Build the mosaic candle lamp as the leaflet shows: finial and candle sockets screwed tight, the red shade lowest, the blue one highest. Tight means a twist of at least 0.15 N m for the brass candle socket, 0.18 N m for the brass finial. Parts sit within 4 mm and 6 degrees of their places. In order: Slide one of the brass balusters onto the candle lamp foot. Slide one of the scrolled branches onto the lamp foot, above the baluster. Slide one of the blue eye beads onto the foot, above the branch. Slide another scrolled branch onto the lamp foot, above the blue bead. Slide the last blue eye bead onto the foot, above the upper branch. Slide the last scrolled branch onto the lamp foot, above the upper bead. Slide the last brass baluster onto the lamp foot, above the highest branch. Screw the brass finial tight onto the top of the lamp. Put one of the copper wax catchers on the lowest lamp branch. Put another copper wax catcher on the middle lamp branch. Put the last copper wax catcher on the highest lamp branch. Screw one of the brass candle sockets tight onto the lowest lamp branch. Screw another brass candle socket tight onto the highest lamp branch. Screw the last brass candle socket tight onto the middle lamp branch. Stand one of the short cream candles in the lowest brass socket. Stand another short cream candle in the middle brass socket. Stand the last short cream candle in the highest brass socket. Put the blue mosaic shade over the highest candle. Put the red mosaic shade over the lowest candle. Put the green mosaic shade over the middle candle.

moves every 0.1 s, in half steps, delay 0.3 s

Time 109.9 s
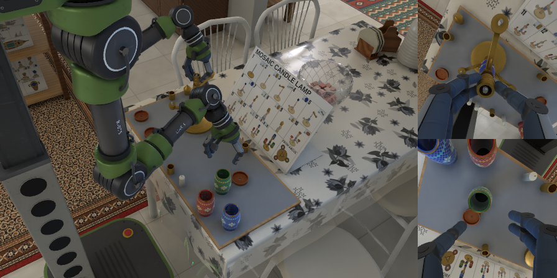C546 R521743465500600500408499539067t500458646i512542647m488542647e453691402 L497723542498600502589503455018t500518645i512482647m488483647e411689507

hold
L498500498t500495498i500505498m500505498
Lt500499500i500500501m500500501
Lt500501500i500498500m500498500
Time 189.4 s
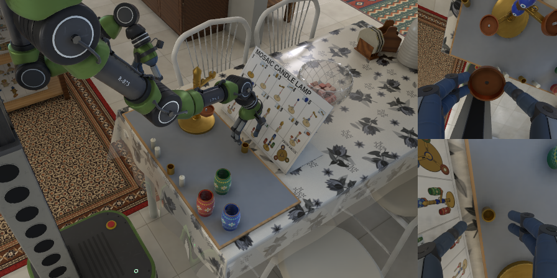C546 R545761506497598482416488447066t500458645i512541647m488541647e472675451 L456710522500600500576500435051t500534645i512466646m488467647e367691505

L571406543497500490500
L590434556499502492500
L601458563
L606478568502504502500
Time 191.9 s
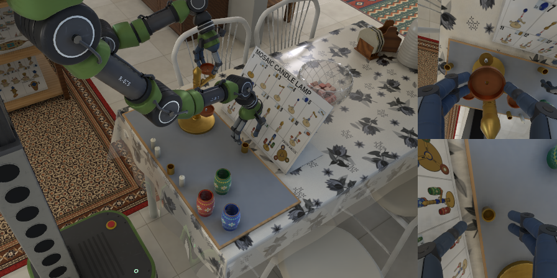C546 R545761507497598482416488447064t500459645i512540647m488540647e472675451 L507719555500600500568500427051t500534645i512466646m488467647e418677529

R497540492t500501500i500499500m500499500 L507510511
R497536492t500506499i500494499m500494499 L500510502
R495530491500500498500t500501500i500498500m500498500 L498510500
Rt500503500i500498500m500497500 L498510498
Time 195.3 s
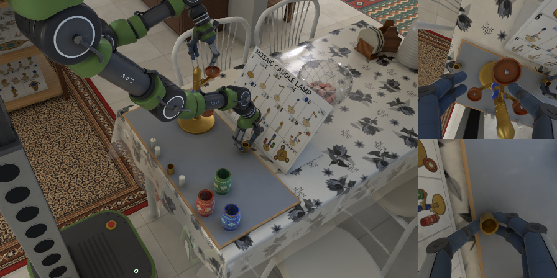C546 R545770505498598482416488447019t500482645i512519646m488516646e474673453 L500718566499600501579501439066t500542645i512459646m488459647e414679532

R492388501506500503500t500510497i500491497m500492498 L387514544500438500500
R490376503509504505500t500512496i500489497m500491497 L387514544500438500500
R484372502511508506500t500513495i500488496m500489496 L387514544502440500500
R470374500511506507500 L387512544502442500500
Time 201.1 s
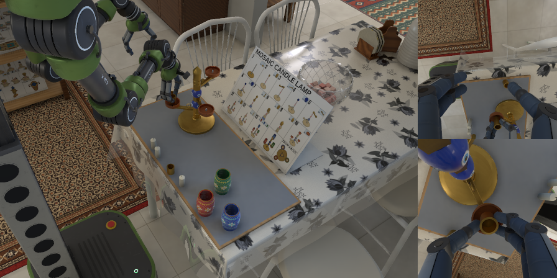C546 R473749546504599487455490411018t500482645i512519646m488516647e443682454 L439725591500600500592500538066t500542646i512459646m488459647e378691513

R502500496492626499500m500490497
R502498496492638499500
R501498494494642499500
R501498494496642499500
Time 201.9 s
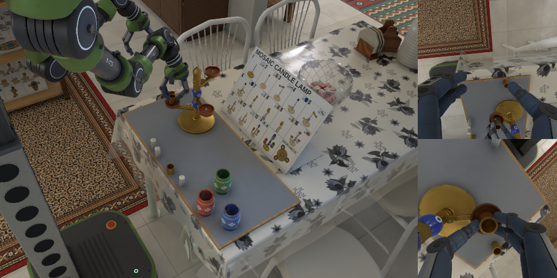C546 R474749546485598490403487520018t500481645i512518646m488515647e446671472 L439725591500600500592500538066t500542646i512459646m488459647e378691513

R495498493498642502500
R495498493500640502500
R493498495500640502500
R492498497500640502500
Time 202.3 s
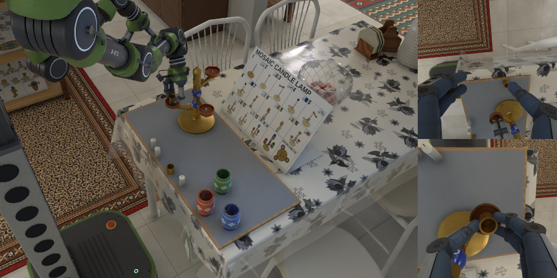C546 R474749545482598505452487587018t500481645i512517646m488515646e452663480 L439725591500600500592500538066t500542646i512459646m488459647e377691513

R492498497499642504500
R492498499501642504500
R492498501502640502500
R492498501502640502500
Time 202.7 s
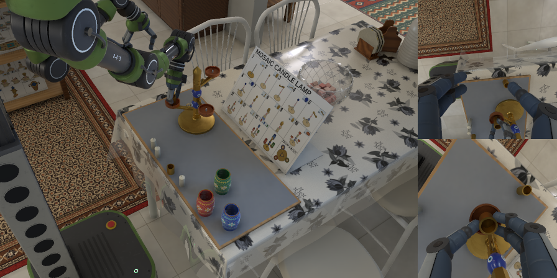C546 R474749545493598516534487593018t500481645i512517646m488515647e456665476 L439725591500600500592500538066t500542646i512459646m488459647e377691513

R494498503504640502500
R494498503504642502500
R495498505504642501500
R497498506504642501500
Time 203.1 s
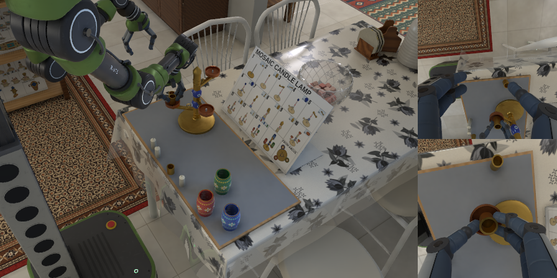C546 R473749545508598516593487535018t500481645i512518646m488515647e454674465 L439725591500600500592500538066t500542646i512459646m488459647e377691513

R497498506504640501500
R499500504504640501500
R501500504504640501500t500512496i500491497m500493497
R501498504502636498500t500510496i500493497m500494497
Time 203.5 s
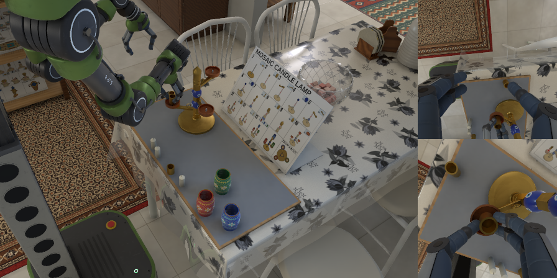C546 R473749545518598505587487452018t500482645i512518646m488515647e449681454 L439725591500600500592500538066t500542646i512459646m488459647e377691513

R502498502502628498500t500511496i500492497m500493497
R502498502504592499500
R502498500504550499500
R500498498t500512496i500490496m500491497
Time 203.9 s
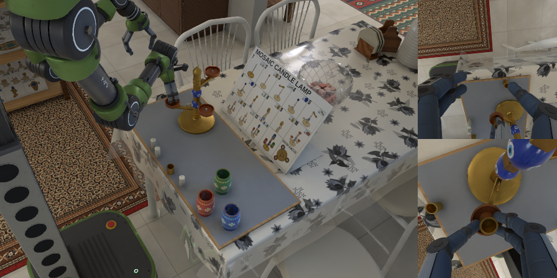C546 R473749546516598490521487403018t500482645i512518646m488516646e445683451 L439725591500600500592500538066t500542646i512459646m488459647e378691513

Rt500513495i500488496m500489496
hold
Rt500511496i500490497m500491497
Rt500504499i500496499m500496499
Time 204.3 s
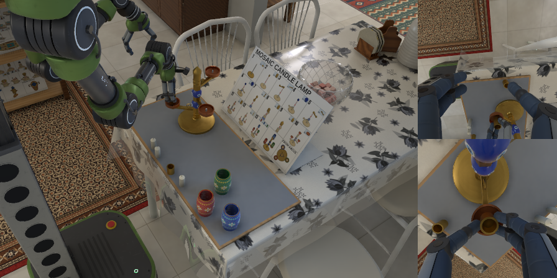C546 R473749546513598487490489401018t500482645i512519646m488516646e443683452 L439725591500600500592500538066t500542646i512459646m488459647e378691513

Rt500499500i500501500m500501500
R499498496498474500500t500498500i500502500m500502500
R499496496498440500500t500497500i500503500m500503500
R499496494498404502500t500496500i500504500m500504500
R497494494500380502500t500495500m500507500
R497494494502366502500m500505500
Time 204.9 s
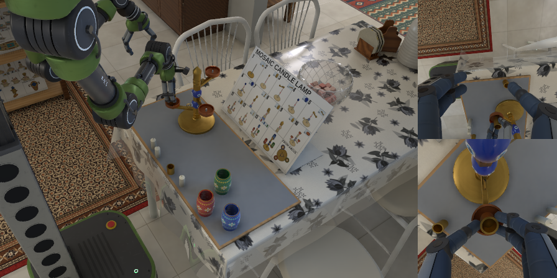C546 R473749546514598488493488401021t500481645i512520647m488518647e443683452 L439725591500600500592500538066t500542646i512459646m488459647e378691513

R497496494502362502500
R499498496502360502500
R499498496500360502500t500499501
R499498496500360502500
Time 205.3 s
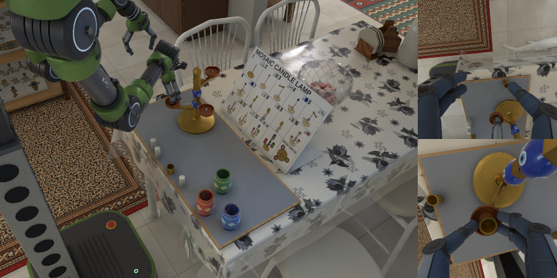C546 R473749546519598497555487418031t500476645i512524647m488524647e446683451 L439725591500600500592500538066t500542646i512459646m488459647e378691513

R499498494500362502500
R501498494498362502500
R503496494498362502500
R503496494498362500500
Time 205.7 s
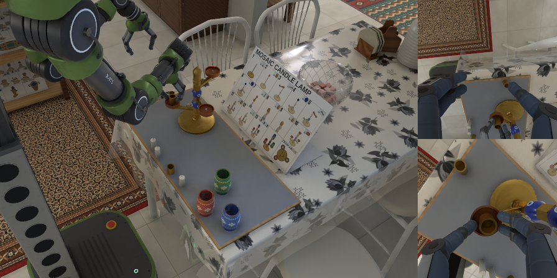C546 R473749546515598513598487487033t500474646i512524647m488525647e451680456 L439725591500600500592500538066t500542646i512459646m488459647e378691513

R503496494498362500500
R502498496496362499500
R500496498496362499500
R500496498498362498500
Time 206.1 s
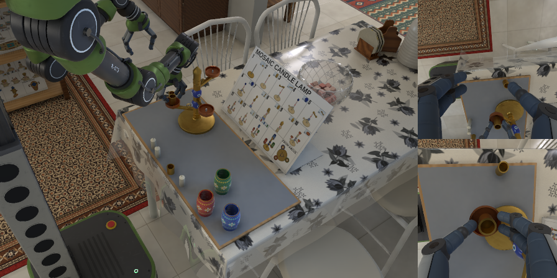C546 R473749546500598520574487565033t500474646i512524647m488525647e455672467 L439725591500600500592500538066t500542646i512459646m488459647e377691513

R500498498498360498500
R500498498500360498500
R500498500500360498500
R500498500500362498500
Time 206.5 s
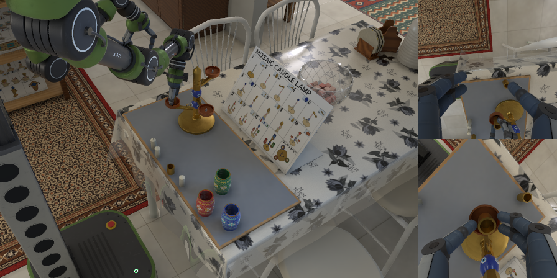C546 R474749546486598513501487599033t500474646i512524647m488525647e455663478 L439725591500600500592500538066t500542646i512459646m488459647e377691513

R500500502500362498500
R498502500500362498500
R498502502500364498500
R498502500502400496500
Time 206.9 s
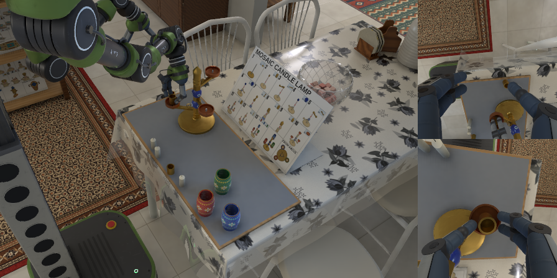C546 R474749546481598498425487565033t500474646i512524647m488525647e451664479 L439725591500600500592500538066t500542646i512459646m488459647e377691513

R500500498502446496500
hold
hold
R498500498
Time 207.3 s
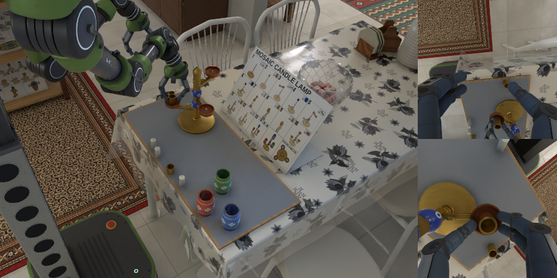C546 R474749546488598485401487493033t500474646i512524647m488525647e446672471 L439725591500600500592500538066t500542646i512459646m488459647e377691513

hold
hold
hold
R497500496
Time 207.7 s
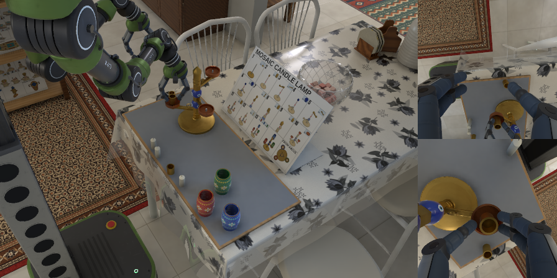C546 R474749546491598484402488485033t500474646i512524647m488525647e445673469 L439725591500600500592500538066t500542646i512459646m488459647e378691513

hold
hold
hold
Rt500504500i500497500m500497500
Rt500506500i500494500m500495500
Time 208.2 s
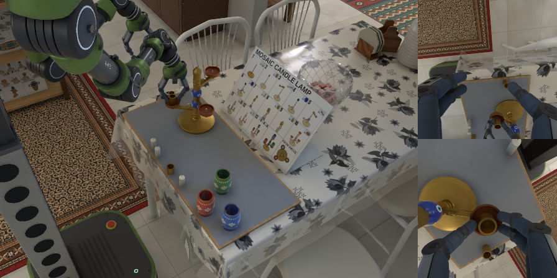C546 R474749546491598485402488485033t500474646i512524647m488525647e445673469 L439725591500600500592500538066t500542646i512459646m488459647e377691513

Rt500506500m500495500
Rt500506500i500494500m500495500
Rt500501500i500494500m500495500
R498498498t500500499i500494500m500495500
Ri500499500m500494500
R498498498500504500500m500494500
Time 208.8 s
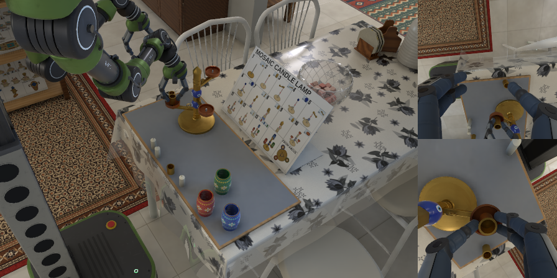C546 R474749546491598485402488485023t500479646i512519647m488520647e445673469 L439725591500600500592500538066t500542646i512459646m488459647e377691513

R501498496500532500500t500502499i500498499m500499499
R502498496500566500500t500507498i500494498m500497498
R503498494500600502500t500511496i500491497m500494497
R501498494500622500500t500510497i500493498
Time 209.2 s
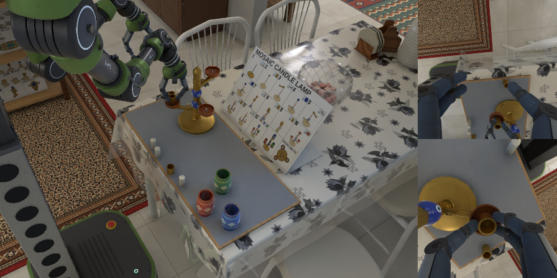C546 R473749546490598485402488486021t500478646i512517647m488515647e445673469 L439725591500600500592500538066t500542646i512459646m488459647e377691513

R501496494500634500500t500510497i500492498m500493498
R499496492500638500500t500510497i500492497m500492497
R497496492500638500500t500512496i500491497
R497496492498638502500m500491497
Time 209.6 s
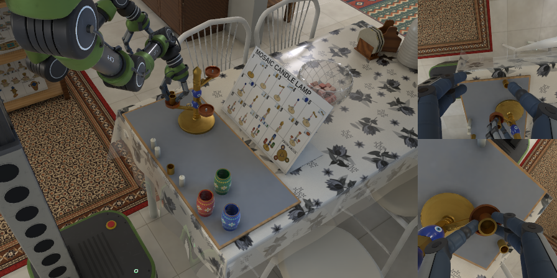C546 R474750546483598492408487537019t500479645i512515647m488515646e448667476 L439725591500600500592500538066t500542646i512459646m488459647e377691513

R495496491498638502500t500513496i500491497
R495496493500638502500i500490496m500490496
R493496493500636502500
R493496493500636502500
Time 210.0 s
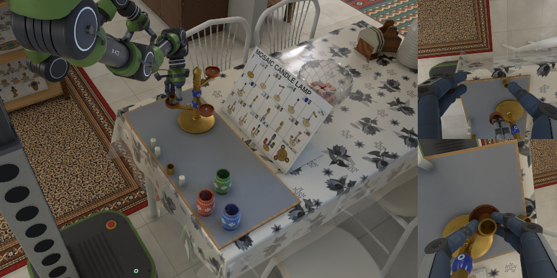C546 R474750546483598508467487593018t500479645i512514647m488515646e453662480 L439725591500600500592500538066t500542646i512459646m488459647e377691513

R493496495500638502500
R492496497502638502500
R492496499502638502500
R492496499502638500500
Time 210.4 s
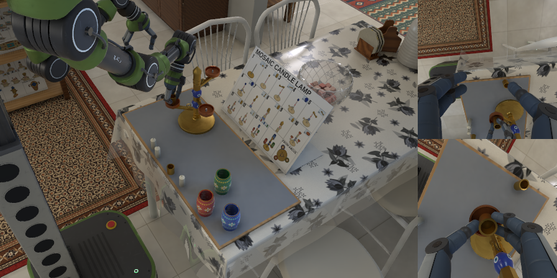C546 R473750545494598517548487587018t500480645i512515647m488516647e456668473 L439725591500600500592500538066t500542646i512459646m488459647e377691513

R494496501502640500500
R494496501504640501500
R494496501504640501500i500487495m500488495
R496496501504638501500
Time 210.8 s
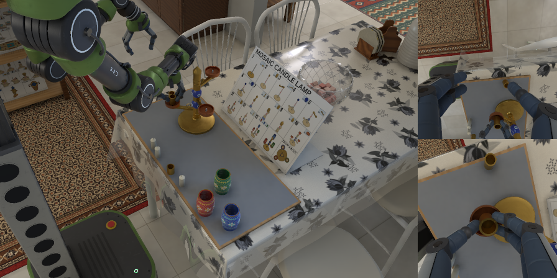C546 R473750545509598515597487522018t500481645i512516647m488516647e453677461 L439725591500600500592500538066t500542646i512459646m488459647e377691513

R496496503502638498500
R498496504502638498500
R498496504504636499500
R500494502504630497500
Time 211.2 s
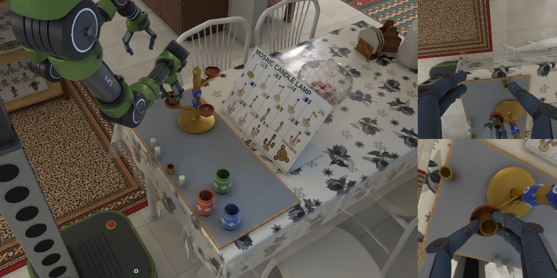C546 R473750546518598503580487442018t500481645i512516647m488516647e448682453 L439725591500600500592500538066t500542646i512459646m488459647e377691513

R498494502504592497500
R498494502
R498494502502516496500
hold
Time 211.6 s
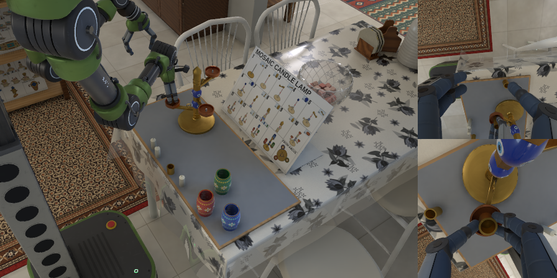C546 R473750546514598488511487401018t500480645i512515647m488515646e444683452 L439725591500600500592500538066t500542646i512459646m488459647e377691513

hold
hold
hold
Rt500510497i500490497m500492498
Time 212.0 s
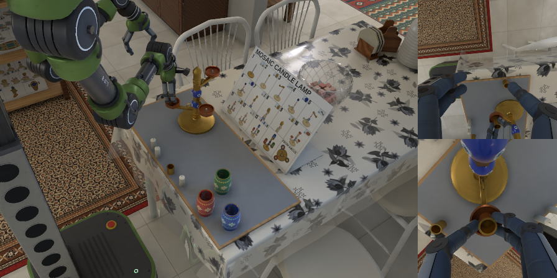C546 R473750546512598486489488401018t500480645i512515647m488515646e443683452 L439725591500600500592500538066t500542646i512459646m488459647e377691513

R498494502500494498500t500504499i500496499m500497499
R496494499500466498500t500499500i500501500m500501500
R496492499500432498500t500498500i500502500m500502500
R496492498502398498500t500497500i500503500m500503500
R499492496502376500500t500496500i500503499m500505500
R501496496502366500500t500495500i500506499m500507500
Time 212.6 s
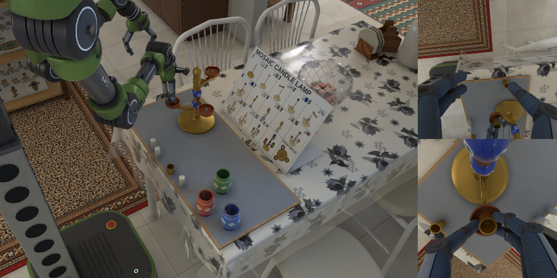C546 R473750546513598487495487401020t500479645i512516647m488516647e443683452 L439725591500600500592500538066t500542646i512459646m488459647e377691513

R502496496502362500500t500498500i500506499m500506500
R502498496502360500500t500499500i500504499m500505500
R502498496500360502500
R501498496500360502500
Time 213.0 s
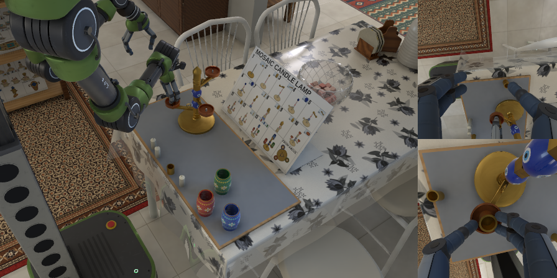C546 R472749545519598498559487420028t500475646i512521647m488520646e446684451 L439725591500600500592500538066t500542646i512459646m488459647e377691513

R501498496500362502500
R503498494500362500500
R505496495498362500500
R505496495498362500500
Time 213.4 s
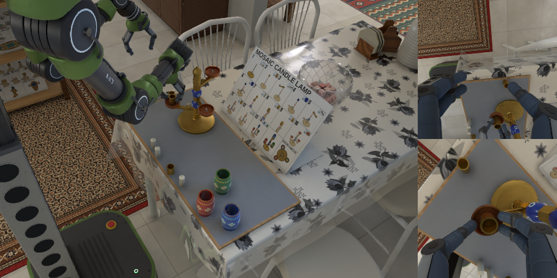C546 R473749546514598513599487492034t500474646i512525646m488525647e451680457 L439725591500600500592500538066t500542646i512459646m488459647e377691513

R504496497498362500500
R504498497498362498500
R502498498498362498500
R502498498498362498500
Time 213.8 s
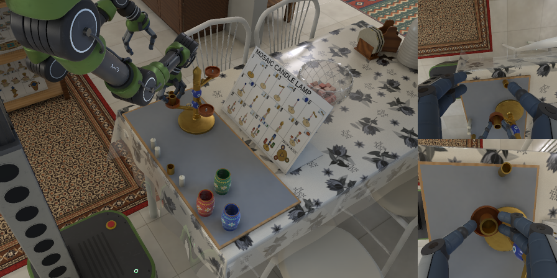C546 R473749545499598520571487569034t500474646i512525646m488525647e455672468 L439725591500600500592500538066t500542646i512459646m488459647e377691513

R502496500498362498500
R502496500498360498500
R500496502500360498500
R500498500500362498500
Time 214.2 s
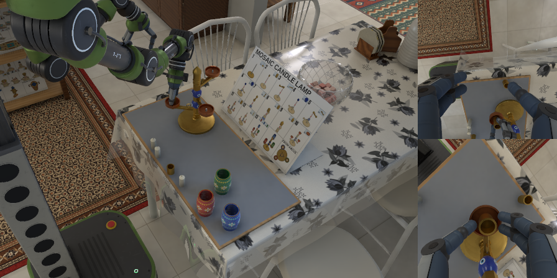C546 R473749545485598513496487599034t500474646i512525646m488525647e455663478 L439725591500600500592500538066t500542646i512459646m488459647e377691513

R498500502502362496500
R498502500502362496500
R498504500502368496500
R500502500500408498500
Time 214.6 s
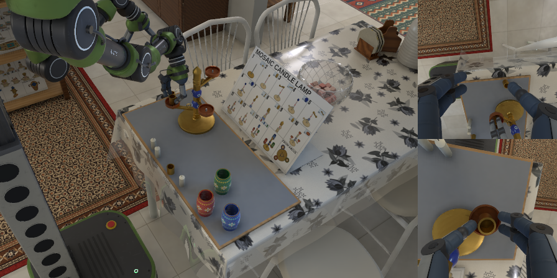C546 R473749546480598497423487562034t500474646i512525646m488525647e450664479 L439725591500600500592500538066t500542646i512459646m488459647e377691513

R500500498500454498500
hold
R498500498
R498500498502500500500
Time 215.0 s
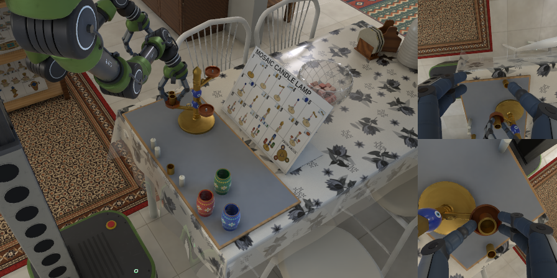C546 R474749546489598484401487491034t500474646i512525646m488525647e445672470 L439725591500600500592500538066t500542646i512459646m488459647e377691513

Rt500504500i500497500m500496500
Rt500505500i500496500m500495500
Rt500505500
Rt500505500i500496500m500495500
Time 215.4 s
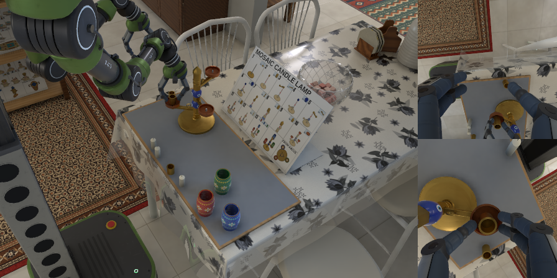C546 R474749546490598484402488485034t500474646i512525646m488525647e445673469 L439725591500600500592500538066t500542646i512459646m488459647e378691513

Rt500500499i500496501m500495500
Rt500499500m500495500
R498498498i500496500m500495500
Ri500494500m500495500
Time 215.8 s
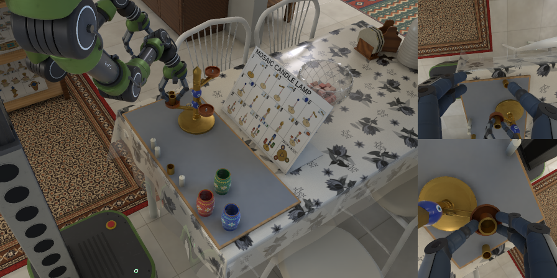C546 R474749546490598484402488485025t500478646i512521646m488520647e445673469 L439725591500600500592500538066t500542646i512459646m488459647e377691513

R500498498500506500500i500494500m500500499
R501498496500532500500t500502499i500499499m500499499
R502498496500566500500t500507498i500497498m500496498
R502498496500600500500t500511496i500495497m500492497
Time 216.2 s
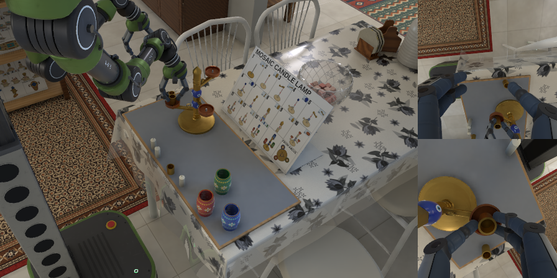C546 R473749546490598484402488485022t500477646i512517647m488515647e445673469 L439725591500600500592500538066t500542646i512459646m488459647e377691513

R501498494500622500500m500492498
R501498494500634500500t500509497i500494498m500492498
R499496492500638500500t500510497i500493498m500491498
R497496492498638500500t500511497i500492498m500490497
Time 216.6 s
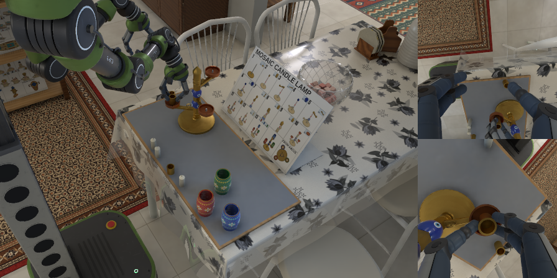C546 R474750546484598490405487527019t500479645i512516646m488515646e447669474 L439725591500600500592500538066t500542646i512459646m488459647e377691513

R497496492498638502500t500512496i500492497
R495496491498638502500m500490496
R495498491500638502500
R493498493500638502500
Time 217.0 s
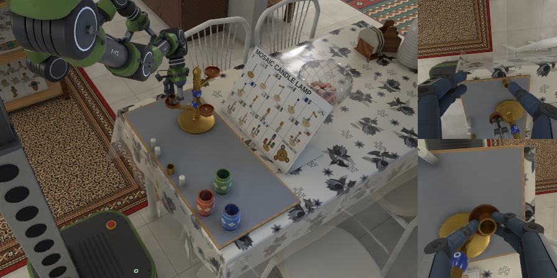C546 R474750546483598506457487589018t500479645i512515646m488514647e452663480 L439725591500600500592500538066t500542646i512459646m488459647e377691513

R493496493500638502500
R493496495500636502500
R492496497502636502500
R492496499502638502500
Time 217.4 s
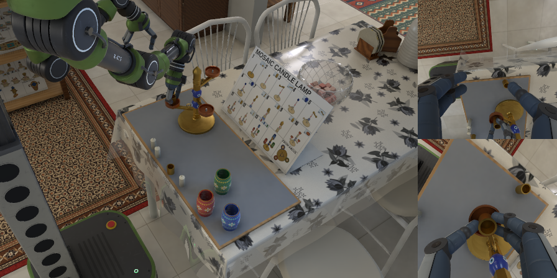C546 R474750545493598517539487591018t500480645i512515646m488515647e456666475 L439725591500600500592500538066t500542646i512459646m488459647e377691513

R492496499502640502500
R492496501502640502500
R494496501502638500500
R494496503504638501500
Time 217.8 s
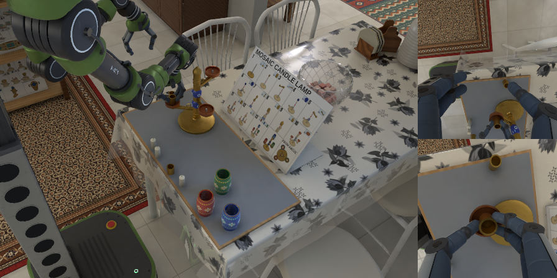C546 R473750545508598517594487532018t500481645i512516646m488515647e454675464 L439725591500600500592500538066t500542646i512459646m488459647e377691513

R496496503504638499500t500509497i500490497m500487495
R496496503504638499500
R498496504504638499500
R498496504504636499500
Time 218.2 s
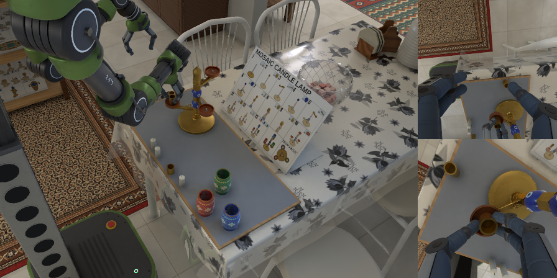C546 R473750546517598505586487451018t500481644i512516646m488516647e449681454 L439725591500600500592500538066t500542646i512459646m488459647e377691513

R499496504504630499500
R499496504504592497500
R498496504502548496500t500511496m500490496
hold
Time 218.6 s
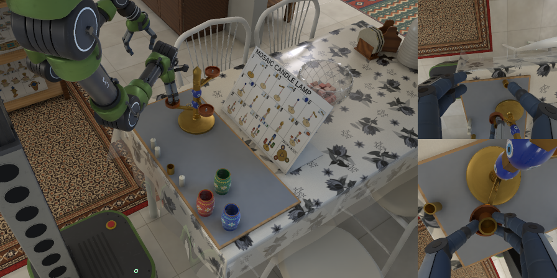C546 R473750546515598490520487403018t500480645i512516646m488514646e445683451 L439725591500600500592500538066t500542646i512459646m488459647e377691513

hold
hold
Rt500508497i500493497m500491497
R498496502502494498500t500503499i500497499m500497499
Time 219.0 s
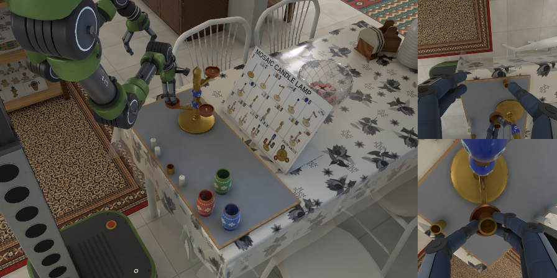C546 R473750546512598486490488401018t500480645i512516646m488514646e443683452 L439725591500600500592500538066t500542646i512459646m488459647e377691513

R498494500502466498500t500499500i500501500m500501500
R496492499500432498500t500498500i500502500m500502500
R496492498500398498500t500497500i500503500m500503500
R499492496500378498500t500496500i500503500m500504500
R501496496502366500500i500505499m500508500
